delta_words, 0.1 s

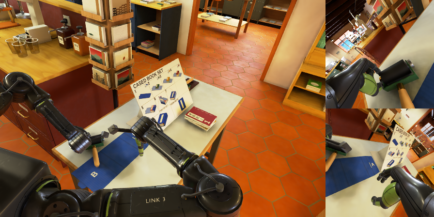R -38 636 571, 0 100 0, 2 0 100, 50, tips 15 14 124, 24 79 126, 6 80 126, -10 40 66, -22 40 59. L -334 754 682, -16 96 23, 46 28 -84, 4, tips 14 -35 122, 18 -64 125, 6 -45 63, -10 -42 56, -22 -42 51. Base. Camera 778, 4 61 79, 100 -7 0

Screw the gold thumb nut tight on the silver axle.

R right 0t500500500m500500500r500500500l500500500 L right 1 down 2 near 1 tipaway 5 tipleft 3 close 4t508478491i502529487m500500500r500499500l500500500 B500500500
